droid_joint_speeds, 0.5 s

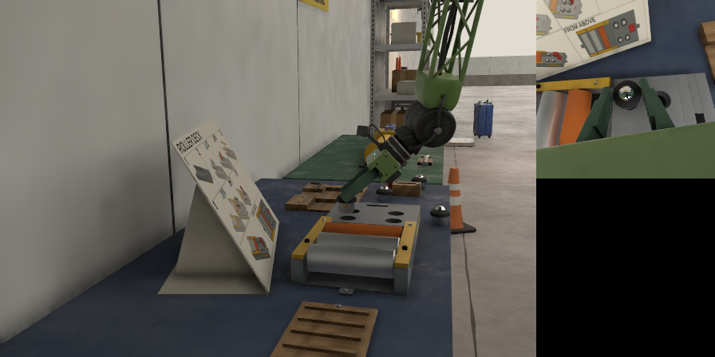R joints 13 44 122 118 40 16, 854 -39 94, 59 45 -67, 61 -79 1, 43. Torso joints 694. Base. Camera 130 893 384, 70 -68 -21, -70 -71 -3

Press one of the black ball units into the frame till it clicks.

[0.00, 0.02, 0.02, 0.04, 0.02, -0.05, 0.66, 0.000, 0.000, 0.000, 0.000]
